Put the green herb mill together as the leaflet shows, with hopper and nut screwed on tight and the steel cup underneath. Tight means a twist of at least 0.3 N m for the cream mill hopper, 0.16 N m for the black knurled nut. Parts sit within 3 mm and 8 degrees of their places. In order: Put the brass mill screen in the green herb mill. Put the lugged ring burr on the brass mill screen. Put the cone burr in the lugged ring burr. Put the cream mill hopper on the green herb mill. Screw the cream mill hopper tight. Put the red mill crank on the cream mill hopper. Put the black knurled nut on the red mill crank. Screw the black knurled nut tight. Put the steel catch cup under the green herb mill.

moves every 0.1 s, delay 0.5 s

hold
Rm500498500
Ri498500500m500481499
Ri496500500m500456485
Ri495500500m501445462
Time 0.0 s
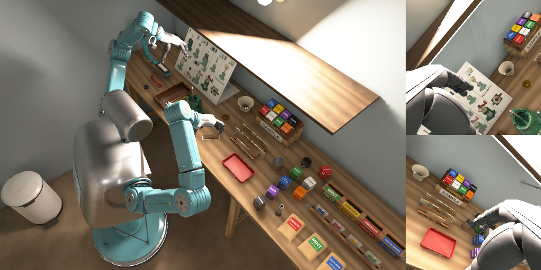C554 R503727415499600500591501542096t515488623i521606624m504606625e492719344 L467718517500600500409500458096t515512623i521394624m504394625e400721532

Rm502459456
Ri498500500m502483469
hold
Rm500499494
Rm500500496
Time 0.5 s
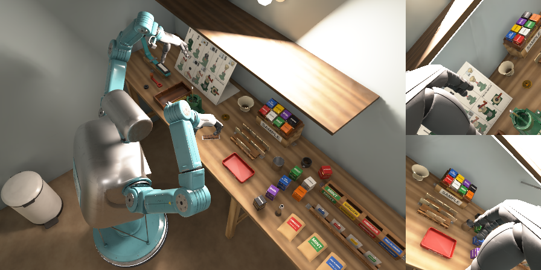C554 R503727415499600500591501542080t515488623i517606624m504561609e492719344 L467718517500600500409500458096t515512623i521394624m504394625e400721532

Rm500500497
R500501500 L500501500
Re500498498 Le498498501
Re500496497 Le496496502
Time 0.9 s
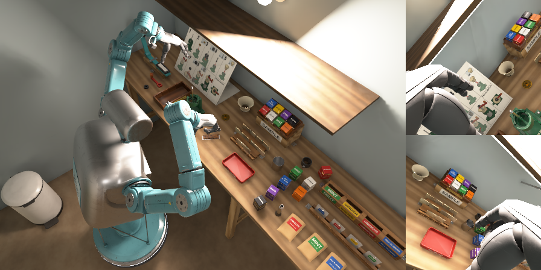C554 R503727415499600500591501542072t515488623i516605624m506544577e492719344 L467718517500600500409500458096t515512623i521394624m504394625e400721532

R500500500e499494496 L500500500e496495502
Re499494495 Le495495503
Re499493495 Le494494503
Re499492495 L500501500e493493503
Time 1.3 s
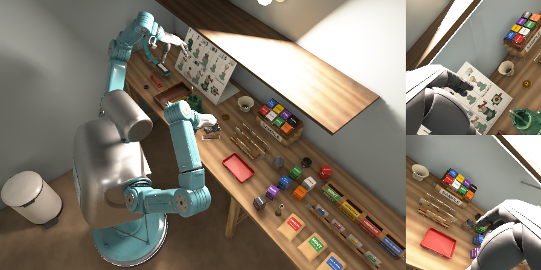C554 R503728415499600500591501542072t515488623i516605624m506544575e492718343 L467719517500600500409500458096t515512623i521394624m504394625e400721533

R500501500e499491494 L500501500e493492503
Re498490493 Le492491503
Re498489493 Le491490503
Re498488493 Le491489503
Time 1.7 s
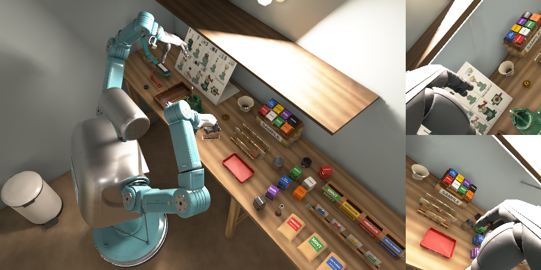C554 R503727415499600500591501542072t515488623i516605624m506544575e492715341 L467719517500600500409500458096t515512623i521394624m504394625e398719534

Re498487493 Le491488503
Re498487493 Le491488503
Re497487493 Le491488502
Re497488494 Le491488502
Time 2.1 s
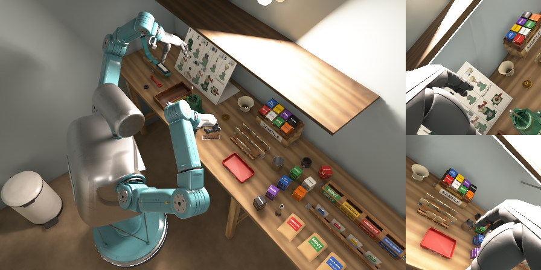C554 R503728415499600500591501542072t515488623i516605624m506544575e491711339 L467719517500600500409500458096t515512623i521394624m504394625e394715535

Re498488495 Le492488502
Re498487495 Le492487502
Re497486495 Le492487502
Re497486495 Le492487501
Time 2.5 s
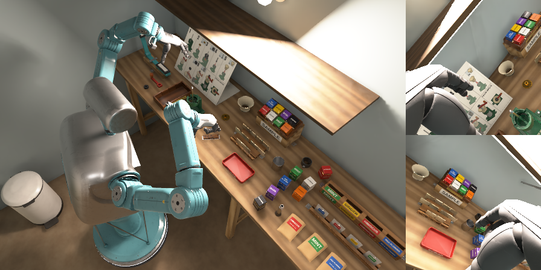C554 R503728415500600500591501542072t515488623i516605624m506544575e490706336 L467719517500600500409500458096t515512623i521394624m504394625e390709536

R500500500e498487496 Le493487501
Re498486496 Le493486501
Re497485496 Le492485501
Re497485496 Le493485500
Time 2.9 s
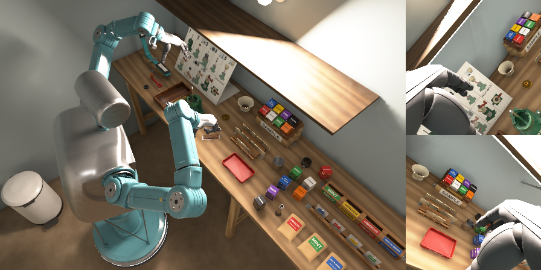C554 R503728415499600500591501542072t515488623i516605624m506544575e489700334 L467719517500600500409500458096t515512623i521394624m504394625e387704537

R500500500e498487497 L500500500e494486500
Re499488497 Le495488500
R500499500e499490498 L500499500e495489500
Re499491498 Le496491500
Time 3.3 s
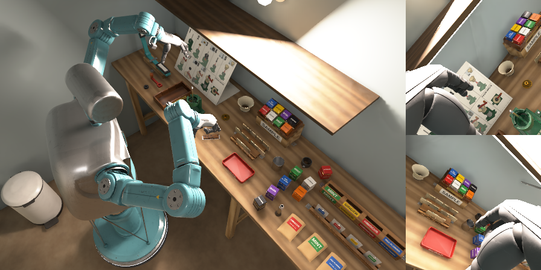C554 R503728415500600500591501542072t515488623i516605624m506544575e488694332 L467719517500600500409500458096t515512623i521394624m504394625e384698537

Re499493499 Le497493500
R500499500e499494499 L500499500e498494500
Re499495499 Le498495500
hold
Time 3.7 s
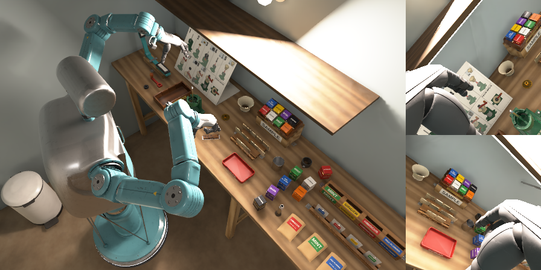C554 R503728415500600500591500542072t515488623i516605624m506544575e487689331 L467719517500600500409500458096t515512623i521394624m504394625e382693537

R500499500e500498500 Le499498500
hold
hold
hold
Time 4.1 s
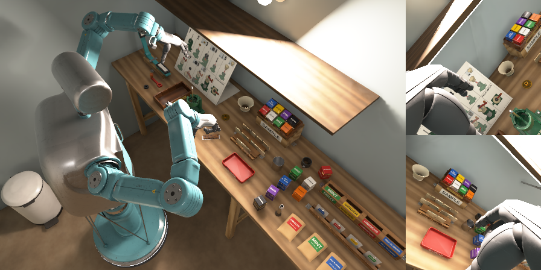C554 R503727415500600500591500542072t515488623i516605624m506544575e486686331 L467719517500600500409500458096t515512623i521394624m504394625e381690537

R503506501500502500500t500504501i500496501
R507515503500504500500t500510501i500491501
R513530505500509500500t500511501i500488501
R519543507500513500500t500513500i500487500
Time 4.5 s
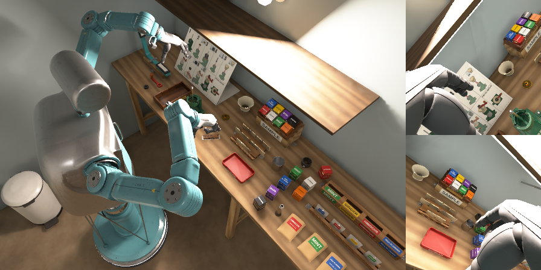C554 R503727415499600500591501542072t515488623i516605624m506544575e486686331 L467719517500600500409500458096t515512623i521394624m504394625e380689537

R523552509500515500500t500512500i500487500e513516522
R525557510501517500500t500512500i500487500
R525559510501517499500t500513500i500487500
R525559510500517499500t500512500i500488500
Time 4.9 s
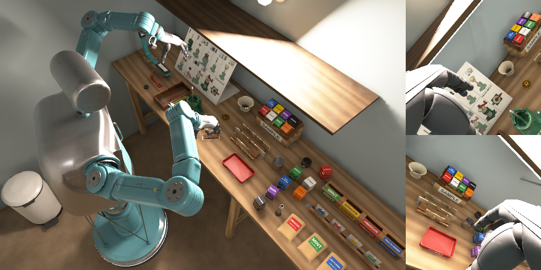C554 R506734416499600500594501535058t515497624i516596625m506544575e488688333 L467718517500600500409500458096t515512623i521394624m504394625e380689537

R524555510500516499500t500510500i500488500e509526531
R521549508500515500500t500509500i500490500
R515536506500511500500t500509500i500496500
R510523504501507499500t500499500
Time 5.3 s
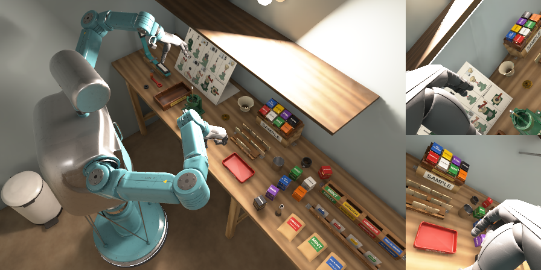C554 R516758420499600500599501512035t515512624i516579625m506544575e494697343 L467718517500600500409500458096t515512623i521394624m504394625e380689537

R505510502501503499500t501507498i501490498m500500498
Rt500502500i499498500m500500499
Rt500506499i500496499
Rt501516496i502487496m500500498
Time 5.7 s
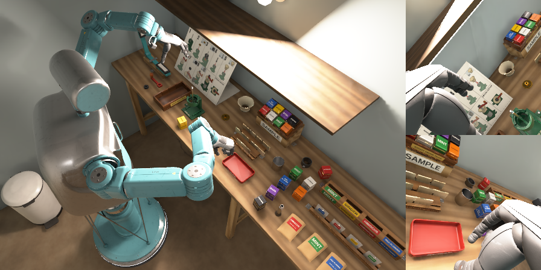C554 R524778423499600499600501491017t515524624i516567625m506544575e497708355 L467718517500600500409500458096t515512623i521394624m504394625e380689537

Rt500499500i500501500m500500501 B500500501
Rt500506499i500495499m500500499 B504499507
Rt499493502i498509502m500500502 B510497520
Ri499507502 B517495534
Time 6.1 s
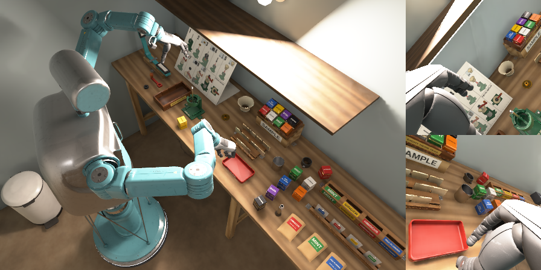C554 R526781423500600500599500489011t516528624i516563625m506544573e497710356 L467718517500600500409500458096t515512623i521394624m504394625e380689537

B523494547
B528493557
B531492565
B534492570
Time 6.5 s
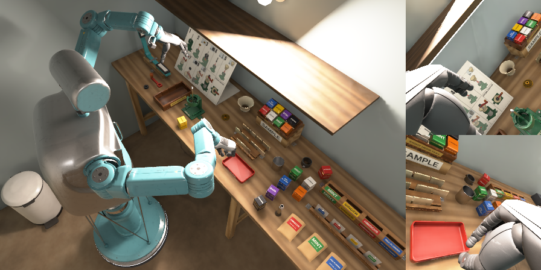C554 R527781427500600500600500491003t516534623i516558624m506544573e501709359 L465718519500600500410500456096t515512623i521394624m504394625e379689537

L500500500 B536492573
B535492572
B533492568
B530493561
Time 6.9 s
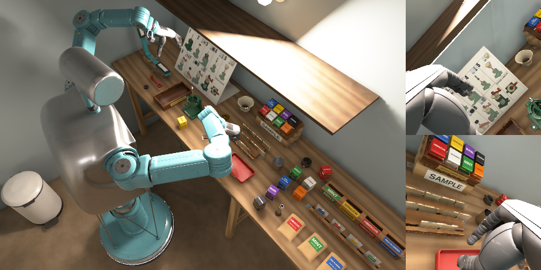C554 R533781454500600500600500508011t515529624i515565626m506544574e518710382 L457718534500600500419500441096t515512623i521394624m504394625e368689537

B525494553
B520495542
B514496528
B507498514
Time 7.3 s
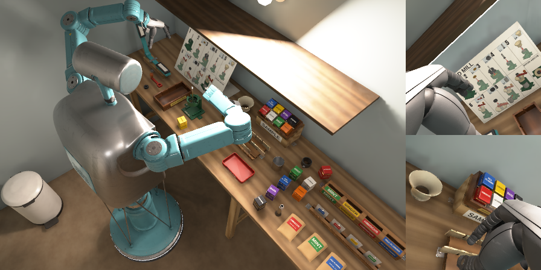C554 R534781490500600500595500530011t515529624i515565626m506544574e535709416 L443719551500600500434500425096t515512623i521394624m504394625e355689535

hold
hold
hold
hold
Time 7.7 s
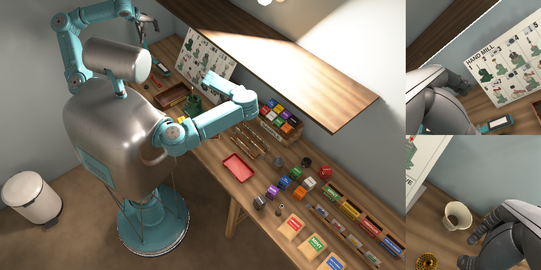C554 R531781511500600500591500542011t515529624i515565626m506544574e542709439 L432719560500600500444500417096t515512623i521394624m504394625e348689532

R500501500
R500506500
R500513499
R501525499
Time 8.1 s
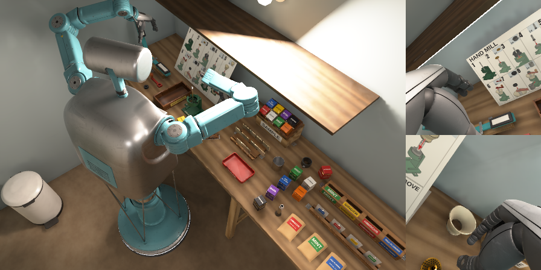C554 R530781512500600500590500543011t515529624i515565626m506544574e542709439 L431718560500600500445500417096t515512623i521394624m504394625e347689532

R501535499
R501538499500501500500e496520506
R501534499e495517506
R501524499
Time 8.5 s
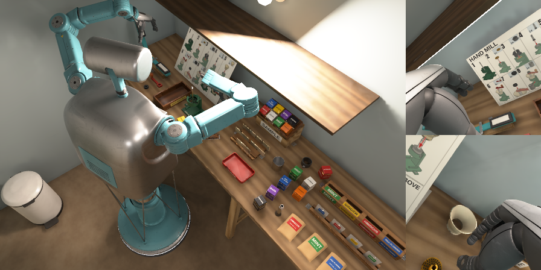C554 R530784512500600500590500543011t515529624i515565626m506544574e542711440 L431718560500600500445500417096t515512623i521394624m504394625e347689532

R500514499
R500506500
R500502500
hold
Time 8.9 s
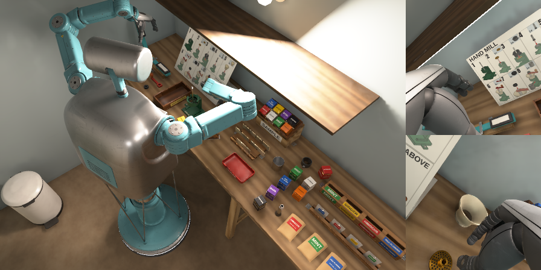C554 R531798511500600500591500542011t515529624i515565626m506544574e540719442 L432718560500600500445500417096t515512623i521394624m504394625e347689532

hold
R500506500
R500513500
R500521500
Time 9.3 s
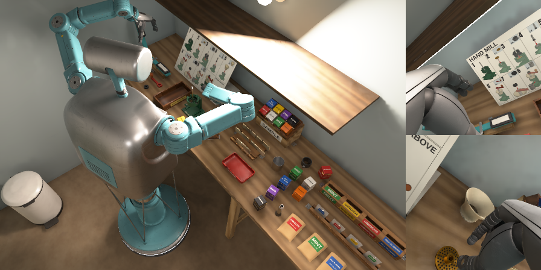C554 R531802511500600500591500542011t515529624i515565626m506544574e540721442 L431718560500600500445500417096t515512623i521394624m504394625e347689532

R500526499
R500522500
R500514500e496505505
Re498500503
hold
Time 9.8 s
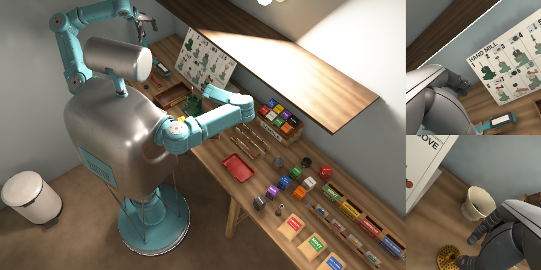C554 R531806511500600500591500542011t515529624i515565626m506544574e539725443 L431718560500600500445500417096t515512623i521394624m504394625e347689532

hold
hold
R500501500
R500502500
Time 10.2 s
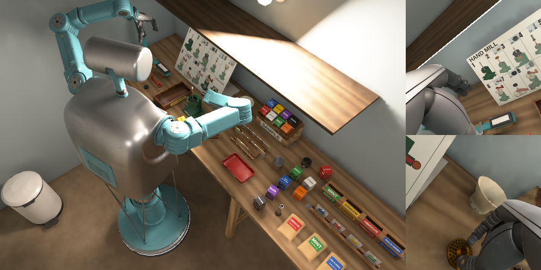C554 R531814511500600500591500542011t515529624i515565626m506544574e537728444 L431718560500600500445500417096t515512623i521394624m504394625e347689532

R500503500
R500503500
R500500500
hold
hold
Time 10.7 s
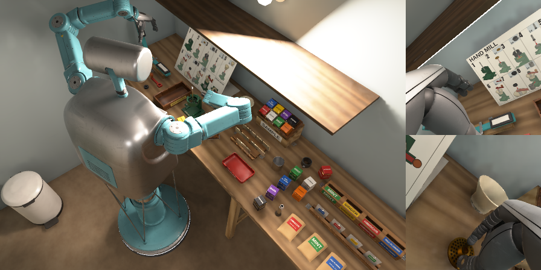C554 R531814511500600500591500542011t515529624i515565626m506544574e537728444 L431718560500600500445500417096t515512623i521394624m504394625e347689532

hold
Ri499500500
hold
hold
hold
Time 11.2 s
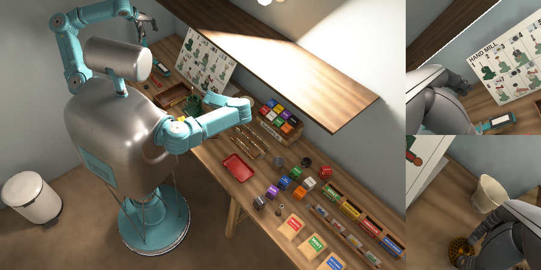C554 R531814511500600500591500542011t515529624i515565626m506544574e537728444 L431718560500600500445500417096t515512623i521394624m504394625e347689532

Rt500503501i500495500
Rt500504500i501494500
Rt500505500i501494500
Rt500501500i501494500
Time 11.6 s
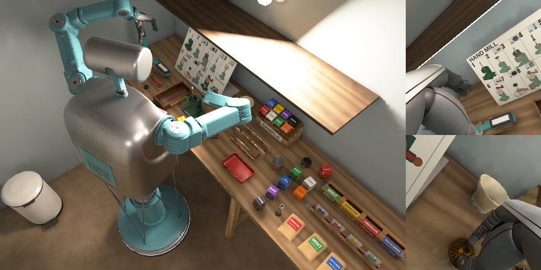C554 R531814511500600500591500542011t515529624i515565626m506544574e537728444 L431718560500600500445500417096t515512623i521394624m504394625e347689532

Ri501494500
Rt500504499i500496498
Rt501510497i501493497m500500497
Rt502515495i502489495
R499500500m500500497
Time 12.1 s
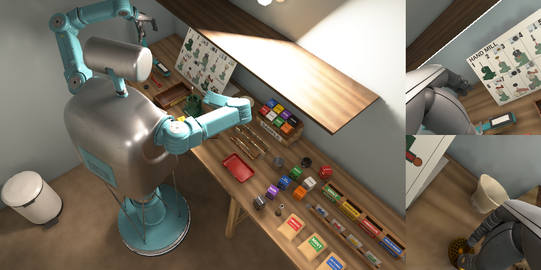C554 R531814511500600500591500542005t515532625i516560626m506544574e537728444 L431718560500600500445500417096t515512623i521394624m504394625e347689532

R499501500i502488496m500500497
Rm500500497
Rm500500497
Rm500500497
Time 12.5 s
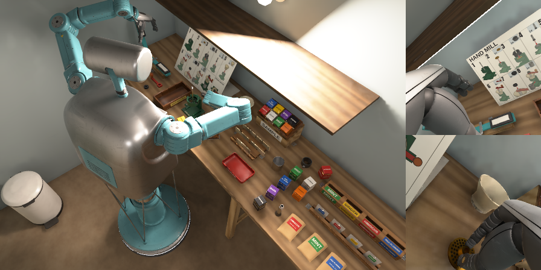C554 R531814511500600500591500542004t515532624i516558625m506544573e537728444 L431718560500600500445500417096t515512623i521394624m504394625e347689532

hold
Rm500500497
hold
R500500500499500500500m500500497
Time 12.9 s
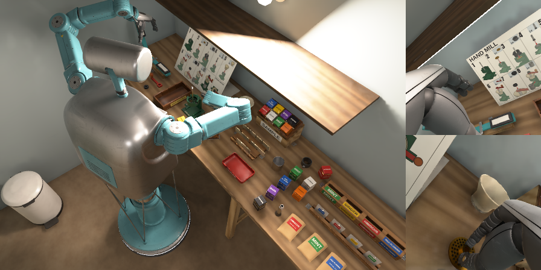C554 R531814511500600500591500542003t515533624i516558625m506544569e537729444 L431718560500600500445500417096t515512623i521394624m504394625e347689532

R500496500
R500487500
R499475501500499500500i502487495m500501499
R494462502500497500500
R490451503500495500500e506470497
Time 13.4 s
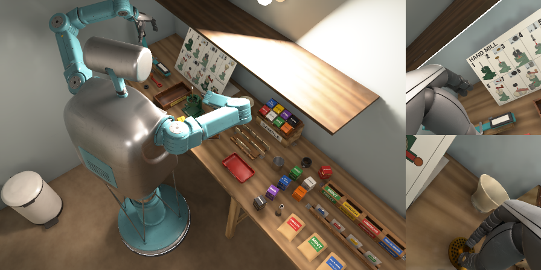C554 R531814511500600500591500542003t515533624i516558625m507544565e537728444 L431718560500600500445500417096t515512623i521394624m504394625e347689532

R484444504500493500500e504465498
R481440505500491500500e502465498
R479439505500490500500e501465496
R478441506500490500500
